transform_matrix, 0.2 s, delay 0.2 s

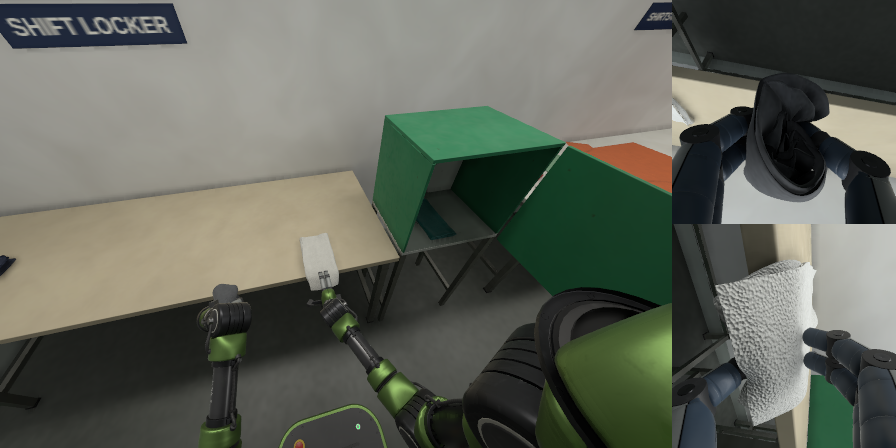R 612 -91 802, 98 0 -20, 20 0 98, 31, tips 0 -24 144, 12 24 146, -12 24 146. L 511 235 922, 61 -1 -79, -5 100 -6, 14, tips 0 16 145, 12 -15 147, -12 -16 147. Base. Head -14 45. Camera 111 -19 1631, 69 -17 -71, -24 -97 0
right matrix: 0.001 0.204 0.979 0.612 1.000 -0.003 0.000 -0.091 0.003 0.979 -0.204 0.802; gripper: 0.031; thumb: 0.000 -0.024 0.144; index: 0.012 0.024 0.146; middle: -0.012 0.024 0.146
left matrix: -0.787 -0.054 0.614 0.511 -0.080 0.997 -0.015 0.235 -0.611 -0.061 -0.789 0.922; gripper: 0.014; thumb: 0.000 0.016 0.145; index: 0.012 -0.015 0.147; middle: -0.012 -0.016 0.147
base: 0.000 0.000 0.000
head: -0.245 0.785

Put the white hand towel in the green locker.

right matrix: 0.000 0.204 0.979 0.611 1.000 -0.003 0.000 -0.091 0.003 0.979 -0.204 0.801; gripper: 0.010; thumb: 0.000 -0.011 0.141; index: 0.012 0.014 0.144; middle: -0.012 0.014 0.144
left matrix: -0.787 -0.054 0.614 0.511 -0.080 0.997 -0.015 0.235 -0.612 -0.060 -0.789 0.922; gripper: 0.000; thumb: 0.000 0.012 0.144; index: 0.012 -0.013 0.146; middle: -0.012 -0.013 0.146
